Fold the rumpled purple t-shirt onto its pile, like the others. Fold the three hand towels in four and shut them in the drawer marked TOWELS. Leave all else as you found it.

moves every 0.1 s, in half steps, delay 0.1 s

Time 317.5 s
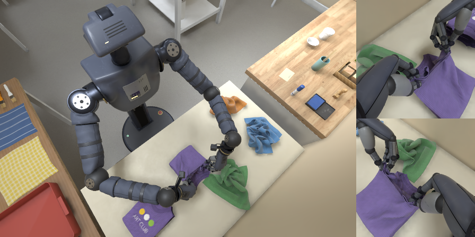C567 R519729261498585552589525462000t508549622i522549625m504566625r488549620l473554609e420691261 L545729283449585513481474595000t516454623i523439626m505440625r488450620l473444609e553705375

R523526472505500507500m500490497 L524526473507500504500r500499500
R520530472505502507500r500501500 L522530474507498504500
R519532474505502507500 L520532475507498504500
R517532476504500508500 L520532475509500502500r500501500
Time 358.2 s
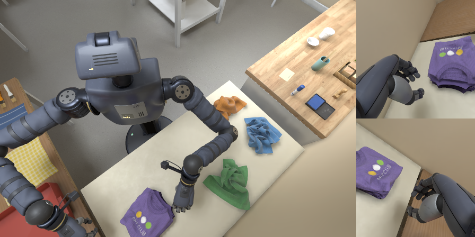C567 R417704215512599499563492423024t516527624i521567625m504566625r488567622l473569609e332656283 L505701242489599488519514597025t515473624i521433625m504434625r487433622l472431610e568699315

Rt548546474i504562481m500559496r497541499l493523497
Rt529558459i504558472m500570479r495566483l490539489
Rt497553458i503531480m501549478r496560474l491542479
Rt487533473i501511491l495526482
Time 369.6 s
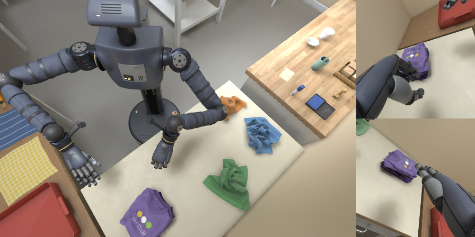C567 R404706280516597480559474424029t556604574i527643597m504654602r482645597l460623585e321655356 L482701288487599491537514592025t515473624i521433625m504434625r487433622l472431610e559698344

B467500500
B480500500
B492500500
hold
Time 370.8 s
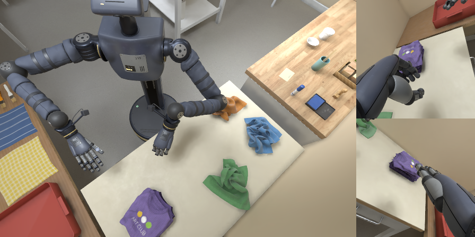C567 R404706291516597480559474424029t556604574i527643597m504654602r482645597l460623585e322655371 L483701299487599491537514592025t515473624i521433625m504434625r487433622l472431610e559698359

Rt522464522i497486514m500488511r501494507l501499502
Rt511435540i495470523m500474519r503485513l503496505
Rt475415543i496470520m500463518r504472520l507490510
Rt445419528m500467511l510484514
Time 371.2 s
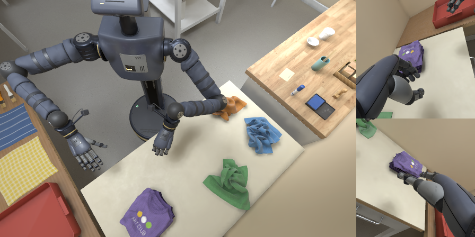C567 R404706292516597480559474424064t569542614i522616619m504627621r485628611l464618591e322655371 L483701299487599491537514592025t515473624i521433625m504434625r487433622l472431610e559698359

Rt448447510i499489505r502484508
Rt473473498m500492502r501488504
Rt490490497l502497502
R500504502t494505500i500495501m500494500r501490502l501495503
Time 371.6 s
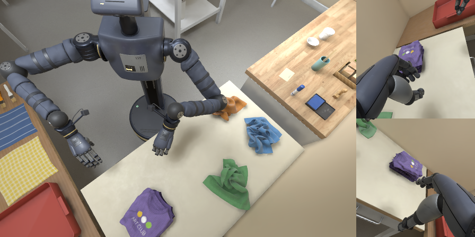C567 R404706292516597480559474424096t520490624i521606624m504607625r487610620l471605602e322655371 L483701299487599491537514592025t515473624i521433625m504434625r487433622l472431610e559698359

R496518510494498496500t495516501i500488501m500488500r500486501l501491505
R493534518490498490500t497516501i500486501m500489500r500487500
R487548526484496486500t499512500i500488500m500488500r500488500l501494503
R487556532482496485500t500511500i500489500m500488500r500488500l501492503
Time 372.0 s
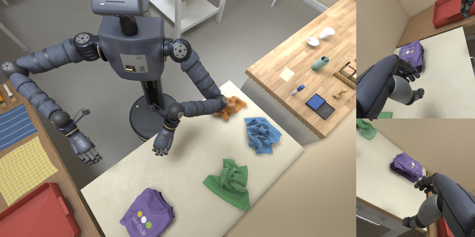C567 R403711294521595475559468426074t515505625i521592626m504595625r487594621l472597606e320657374 L483701299486599491537514592025t515473624i521433625m504434625r487433622l472431610e559698359

R491556530484496484500t500512500i500489500m500488500r500488500l500490503
R495550526486496486500t500510500i500489500m500488500r500488500l500490502
R497546522486496488500t500503500i500495500m500489500r500495500l500487500
R497542518486496490500t500502500i500495500m500495500r500495500
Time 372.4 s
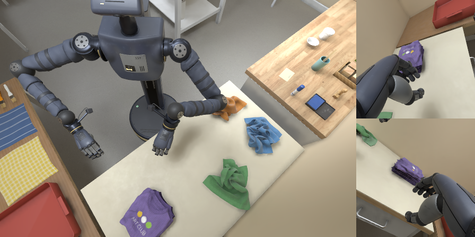C567 R402723300531588465557453433047t515517625i521578626m504580625r487579622l472584610e317667384 L483701299487599491537514592025t515473624i521433625m504434625r487433622l472431610e559698359

R498540516488496490500t500499500i500498500m499500500r500496500l500496500
R498540516490496490500m500499500r500499500l500499500
R498542516490498490500t500505499i500496499m500498499r500498500
R498544516488498488500t501516497i500491498m500494499r500499500
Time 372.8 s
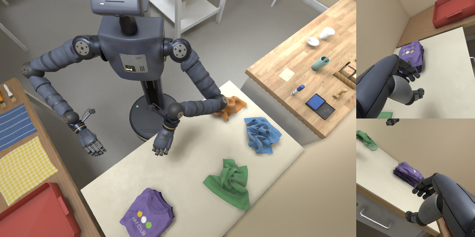C567 R402732303540581457555442440042t515518624i521575625m504575625r487576622l473577609e318683394 L483701299487599491537514592025t515473624i521433625m504434625r487433622l472431610e559698359

R500546516488500488500t500502500i500499500m500499500
R500552516486500486500i500503501
R501562520484498484500
R501570522481498483500
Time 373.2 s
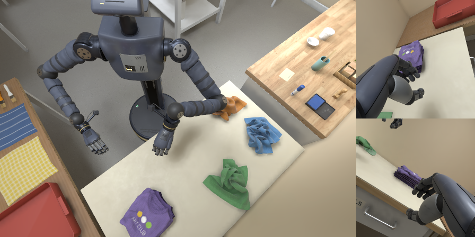C567 R402741306547573450549432446037t515521624i521573625m504574625r487575622l473577609e322696402 L483701299486599491537514592025t515473624i521433625m504434625r487433622l472431610e559698359

R503572522479500481500
R505574520479500481500t500499500
R507574518479498481500
R510570512479498481500
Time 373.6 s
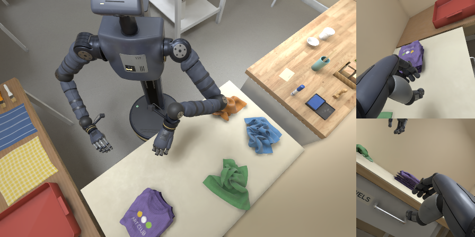C567 R403756310557557441539418458039t515520624i521574626m504574625r487575622l473577609e334712411 L483701299487599491537514592025t515473624i521433625m504434625r487433622l472431610e559698359

R514568504479498483500
R522560493482498485500
R527550481488500486500
R527538475492500490500
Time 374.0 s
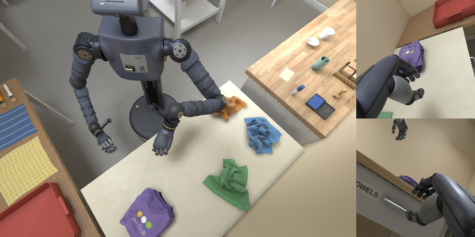C567 R407769310564540434528408471040t515519624i521574626m504574625r487575622l473577609e348725407 L482701299487599491537514592025t515473624i521433625m504434625r487433622l472431610e559698359

R521526479494500494500
R512514488496500496500
R504506496
hold
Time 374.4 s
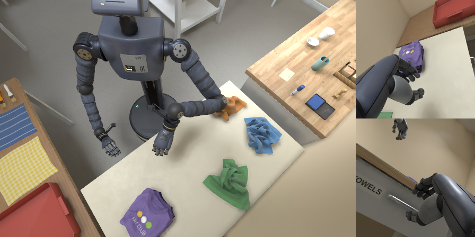C567 R411774306566534433524406475040t515519624i521574626m504574625r487575622l473577609e358730400 L483701299487599491537514592025t515473624i521433625m504434625r487433622l472431610e559698359

R500498500
hold
R502500498
R504502496
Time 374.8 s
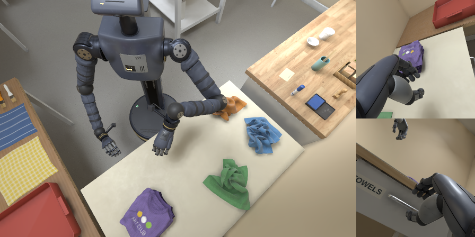C567 R411774306566534433524406475040t515519624i521574626m504574625r487575622l473577609e359730399 L483701299487599491537514592025t515473624i521433625m504434625r487433622l472431610e559698359

R508504494500502500500
R510502492
R510502492
R508504492
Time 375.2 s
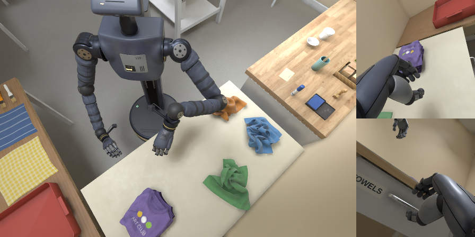C567 R413774305565534432523406475040t515519624i521574626m504574625r487575622l473577609e360730398 L483701299487599491537514592025t515473624i521433625m504434625r487433622l472431610e559698359

R508504494500502500500
R508502494
R508502494
R508504492
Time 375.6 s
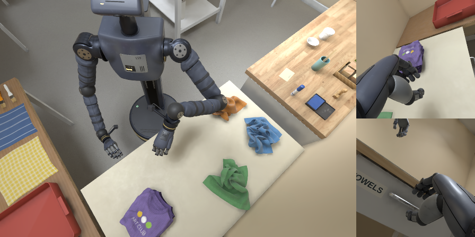C567 R414775303564534432523406475040t515519624i521574626m504574625r487575622l473577609e362731397 L483701299487599491537514592025t515473624i521433625m504434625r487433622l472431610e559698359

R508504492500502500500
R508502494
R508502494
R510504492500502500500
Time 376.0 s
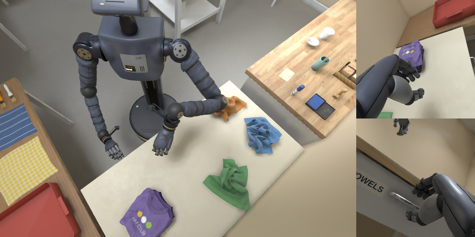C567 R416776301564534431523406475040t515519624i521574626m504574625r487575622l473577609e364732396 L483701299487599491537514592025t515473624i521433625m504434625r487433622l472431610e559698359

R510504492
R508502494
R508502494
R508504494500502500500
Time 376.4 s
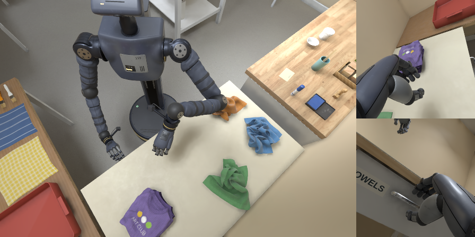C567 R418777300563534430523406475040t515519624i521574626m504574625r487575622l473577609e366732394 L483701299487599491537514592025t515473624i521433625m504434625r487433622l472431610e559698359

R508504492
R508502492
R510502492
R508504494500502502500
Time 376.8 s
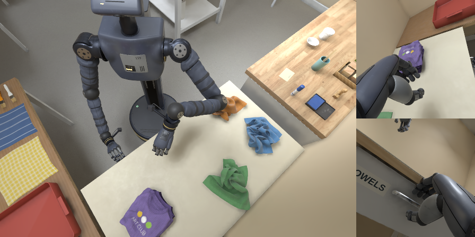C567 R420777298563534430522406474040t515519624i521574626m504574625r487575622l473577609e368733392 L483701299487599491537514592025t515473624i521433625m504434625r487433622l472431610e559698359

R508502494
hold
hold
hold
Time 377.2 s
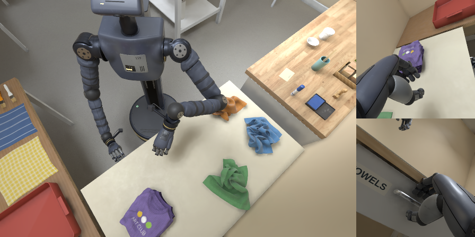C567 R421778297562534429523406474040t515519624i521574626m504574625r487575622l473577609e370733391 L483701299487599491537514592025t515473624i521433625m504434625r487433622l472431610e559698359

Rt500505500i500494500m500495500r500495500l500495500
hold
Rt500505500i500494500m500495500r500495500l500495500
Rt500504500i500494500m500495500r500495500l500495500
Rt500504500i500494500m500495500r500495500l500495500
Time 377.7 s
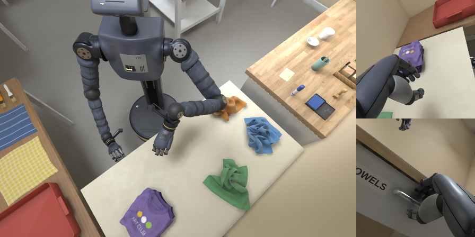C567 R421778297562534429523406474029t515525624i521568626m504569625r487569622l472571609e370733391 L483701299487599491537514592025t515473624i521433625m504434625r487433622l472431610e559698359

Rt500504500i500494500m500495500r500495500l500495500
Rt500505500i500494500m500495500r500495500l500495500
Rt500505500i500494500m500495500r500495500l500495500
Rt500505500i500493500m500495500r500495500l500495500
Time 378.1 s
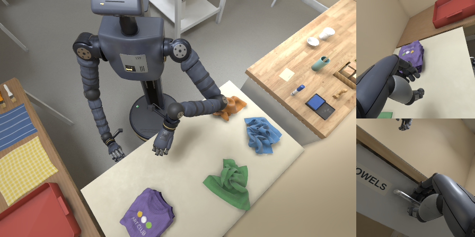C567 R421778297562534429523406474014t515531625i521559626m504561625r487562622l472564609e370733391 L483701299487599491537514592025t515473624i521433625m504434625r487433622l472431610e559698359

Rt500505500i500493500m500495500r500495500l500495500
Rt500505500i500493499m500495500r500495500l500495500
Rt500505500m500495500r500495500l500495500
R500502500t500505500i500498499m500495500r500494500l500495500
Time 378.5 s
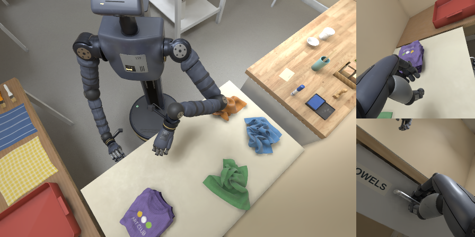C567 R421778297562534429523406474004t515535625i521553626m504556625r487556622l472558609e370733391 L483701299487599491537514592025t515473624i521433625m504434625r487433622l472431610e559698359

Rt500502499i500497499m500500499r500493500l501493500
Rt501514494i499490496m500498498r500497499l501494500
Rt503527488i498483493m500495497r501494497
Rt505535482i498479490m501492496r501493497l501497499
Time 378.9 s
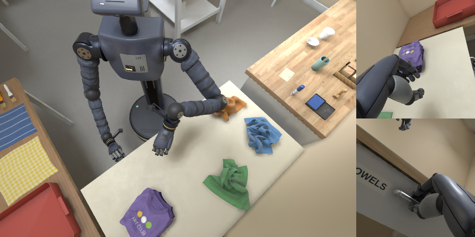C567 R421778297562534429523406475000t515538624i521551625m504552624r487552622l472552610e370733391 L483701299487599491537514592025t515473624i521433625m504434625r487433622l472431610e559698359

R498500502r501494497l501496499
hold
Rm500495498
hold
Rl502495498
hold
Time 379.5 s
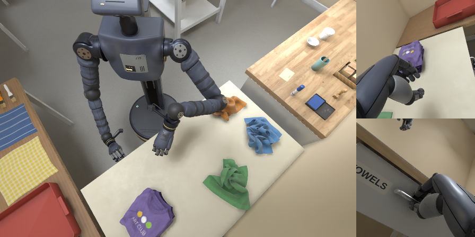C567 R421778297561534429524406475000t515539624i520551625m505550624r487551622l471552610e370733391 L483701299486599491537514592025t515473624i521433625m504434625r487433622l472431610e559698359

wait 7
R494500506
R492500508
R488500514
R483500521
R481500523
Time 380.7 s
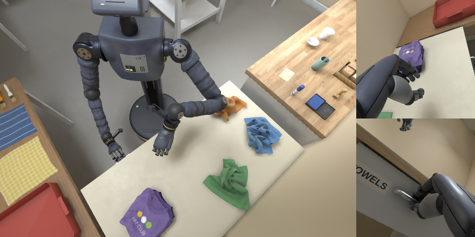C567 R420778298561534429524406475000t515539624i520551625m505550624r487552622l471552610e369733392 L483701299486599491537514592025t515473624i521433625m504434625r487433622l472431610e560698359

R481500523
R481500523
R481500523
R481500523
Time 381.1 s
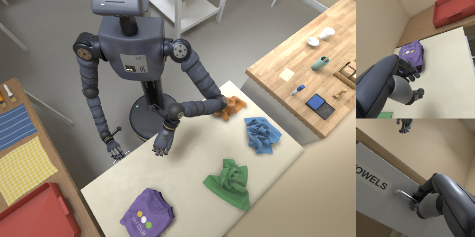C567 R418778301561534429524406475000t515539624i520551625m505550624r487552622l471552610e367733395 L483701299486599491537514592025t515473624i521433625m504434625r487433622l472431610e559698359

R481500523
R481500523
R481500523
R481500523
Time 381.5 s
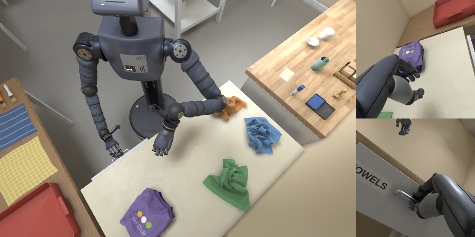C567 R415778304561535429524406475000t515539624i520551625m505550624r487552622l471552610e364732398 L483701299486599491537514592025t515473624i521433625m504434625r487433622l472431610e559698359

R483500521
R485500518
R486500516
R488500512
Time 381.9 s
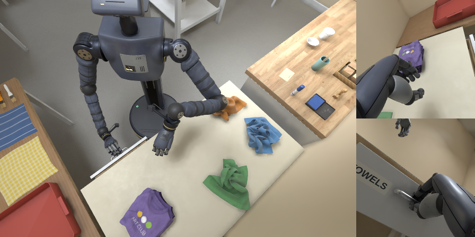C567 R413778307561535429524406475000t515539624i520551625m505550624r487552622l471552610e362732401 L483701299486599491537514592025t515473624i521433625m504434625r487433622l472431610e559698359

hold
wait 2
R490500510
R486500516
R481500525
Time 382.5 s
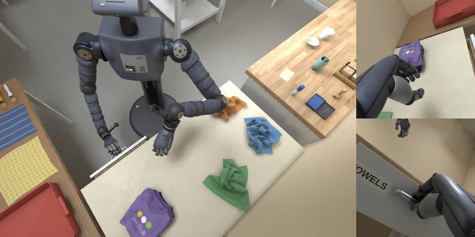C567 R412778308561534429524406475000t515539624i520551625m505550624r487552622l471552610e362732402 L483701299486599491537514592025t515473624i521433625m504434625r487433622l472431610e559698359

R475500529500500498500
R473500533
R473500533
R471500533502500498500
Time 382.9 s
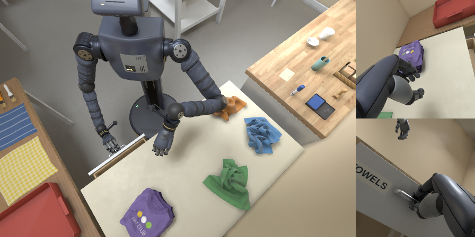C567 R408778312561534429524406476000t515539624i520551625m505550624r487552622l471551610e359731405 L483701299486599491537514592025t515473624i521433625m504434625r487433622l472431610e559698359

R471500533
R471500535
R471500533
R473500533
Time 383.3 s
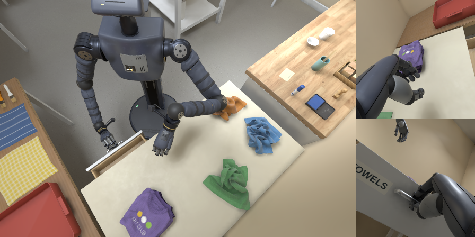C567 R404778318561534429524406476000t515539624i520551625m505550624r487552622l471551610e356729409 L483701299486599491537514592025t515473624i521433625m504434625r487433622l472431610e559698359

R473500533500500500500
R471500533
R471500533
R473498533
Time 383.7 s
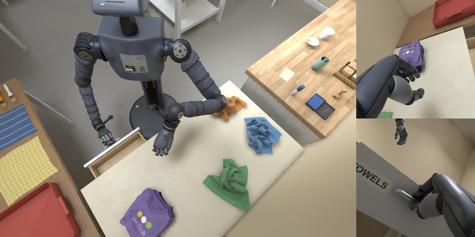C567 R399778324561534429525406477000t515539624i520551625m505550624r487551622l471551610e353728413 L483701299486599491537514592025t515473624i521433625m504434625r487433622l472431610e559698359

R473500533
R473500533
R475500531
R479500527
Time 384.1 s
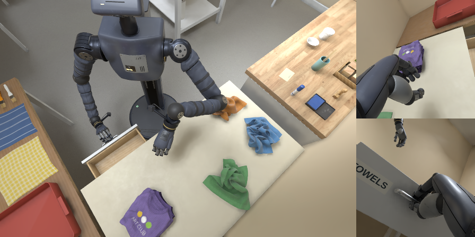C567 R395778329561534429525406477000t515539624i520551625m505550624r487551622l471551610e350726417 L483701299486599491537514592025t515473624i521433625m504434625r487433622l472431610e559698359

R483500521
R486500516
hold
hold
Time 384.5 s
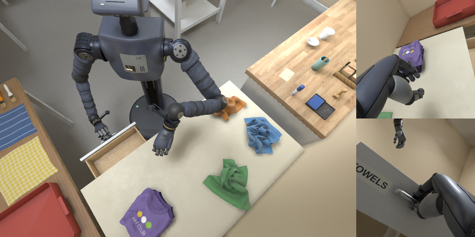C567 R392778333561534429525406477000t515539624i520551625m505550624r487551622l471551610e349725419 L483701299486599491537514592025t515473624i521433625m504434625r487433622l472431610e559698359

hold
R492498508
R490498512
R488500514
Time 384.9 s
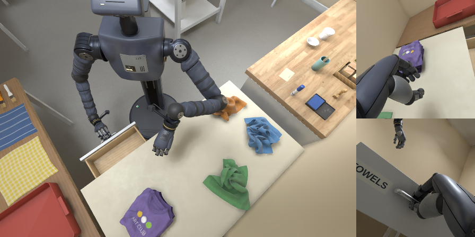C567 R392778333561534429525406476000t515539624i520551625m505550624r487551622l471551610e349724419 L483701299486599491537514592025t515473624i521433625m504434625r487433622l472431610e559698359

R486500514
R486498516
R486498516
R486500516
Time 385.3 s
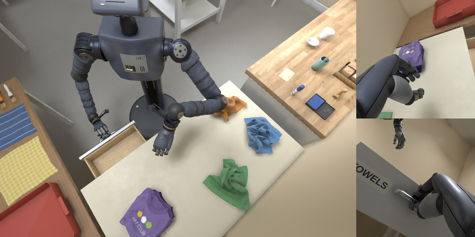C567 R390778335561534429525406476000t515539624i520551625m505550624r487551622l471551610e348724421 L483701299486599491537514592025t515473624i521433625m504434625r487433622l472431610e559698359

R486500516
R486498516
R486498514
R486500514
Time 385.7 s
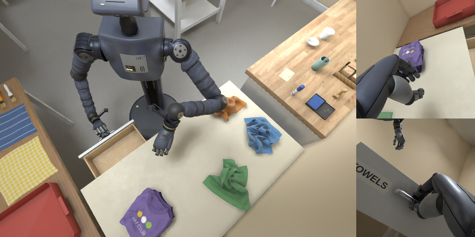C567 R388778337561534429525406476000t515539624i520551625m505550624r487551622l471551610e347723421 L483701299486599491537514592025t515473624i521433625m504434625r487433622l472431610e559698359

R486500516
R486498516
R486498516
R486500514
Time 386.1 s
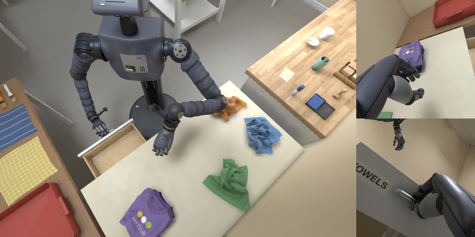C567 R387778339561534429525406476000t515539624i520551625m505550624r487551622l471551610e346722422 L483701299486599491537514592025t515473624i521433625m504434625r487433622l472431610e559698359

R486500514
R486498516
R486498516
R486500514
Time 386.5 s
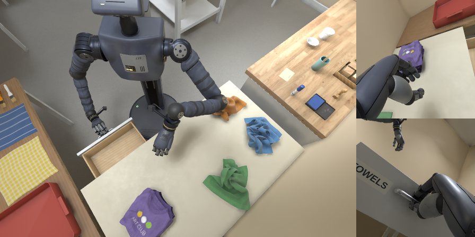C567 R385778341561534429525406476000t515539624i520551625m505550624r487551622l471551610e346722423 L483701299486599491537514592025t515473624i521433625m504434625r487433622l472431610e559698359

R486500514
R486498516
R486498516
R486500516
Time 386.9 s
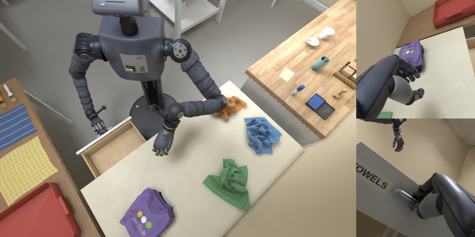C567 R384778343561534429525406476000t515539624i520551625m505550624r487551622l471551610e345721424 L483701299486599491537514592025t515473624i521433625m504434625r487433622l472431610e559698359

R486500516
R486498516
R486498514
R486500514
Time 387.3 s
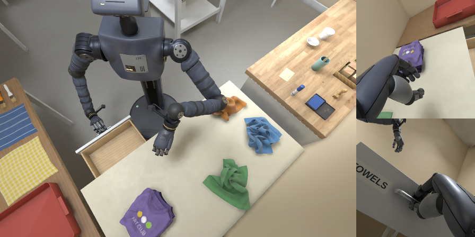C567 R382778345561534429525406476000t515539624i520551625m505550624r487551622l471551610e344720425 L483701299486599491537514592025t515473624i521433625m504434625r487433622l472431610e559698359

R486500516
R486498516
R486498516
R486500516
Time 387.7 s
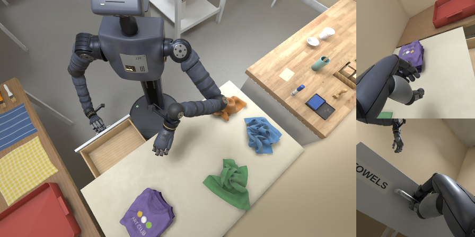C567 R381778347561534429525406477000t515539624i520551625m505550624r487551622l471551610e344720426 L483701299486599491537514592025t515473624i521433625m504434625r487433622l472431610e559698359

R486500516
R486498516
R486498514
R488500514
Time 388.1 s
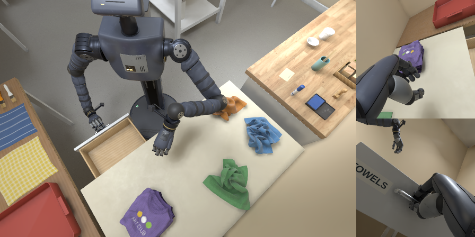C567 R379778349561534429525406477000t515539624i520551625m505550624r487551622l471551610e343719427 L483701299486599491537514592025t515473624i521433625m504434625r487433622l472431610e559698359

R486500516m500495496r501495498l501497499
R488498514
hold
hold
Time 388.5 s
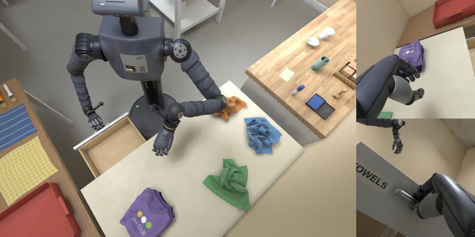C567 R378778350561534429525406476000t515539624i520551625m505550623r487551622l471551610e343719428 L483701299486599491537514592025t515473624i521433625m504434625r487433622l472431610e559698359

hold
R500500502500500500500
hold
hold
hold
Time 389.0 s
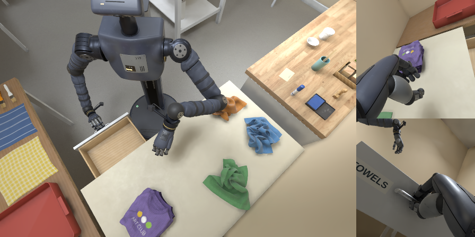C567 R378778350561534428526406477000t515539623i520551625m505550623r487551622l471551610e343719428 L483701299487599491537514592025t515473624i521433625m504434625r487433622l472431610e559698359

R500500500500500500500
Rm500496498l502497499
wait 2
R500500500500500500500
hold
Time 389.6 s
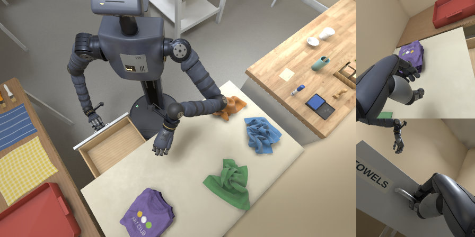C567 R378778350560534428527406478000t516540623i520550625m504549623r487550621l472552610e343719427 L483701299487599491537514592025t515473624i521433625m504434625r487433622l472431610e559698359

hold
Rt504531483i500481491
Rt502525487i500485493m500498499
Rt501509496i501495498m500499500r500499500l501499500
Rt500498500i502502501m500501500r500501500l500501500
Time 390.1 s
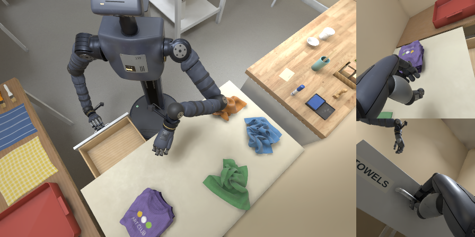C567 R378778350560534428527406478000t515540623i517550625m504549623r487550621l471552610e343719427 L483701299487599491537514592025t515473624i521433625m504434625r487433622l472431610e559698359

Rt500497500i502503501m500502500r500503500l500502500
Rt500496500i500504500m500504500r500504500l498505501
Rt500496500i500507501m500505500r500504500l499504500
Rt500489500i500514500m500513501r500513500l500516500
